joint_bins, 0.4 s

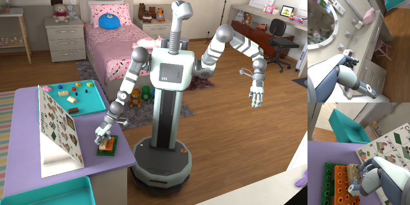R joints 124 -11 -15 100 7 5 42, 569 -306 828, 4 -2 -100, 78 -62 4, 17, tips 14 19 89, 14 59 90, 6 37 53, -8 36 46. L joints 154 3 -86 121 -71 -20 -37, 321 461 1040, 0 0 -100, -100 0 0, 81, tips 13 10 103, 18 -89 104, 3 -90 105, -11 -90 102. Torso joints 662. Base. Camera 1481 18 1688, -84 -7 -53, -12 99 6

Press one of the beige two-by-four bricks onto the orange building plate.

132 128 128 130 127 127 127 43 128 125 129 127 132 129 128 128 128 128 128 128 128 128 128 128 128 128 128 255 128 128 128 128 128 128 128 128 128 128 128 128 128 128 128 128
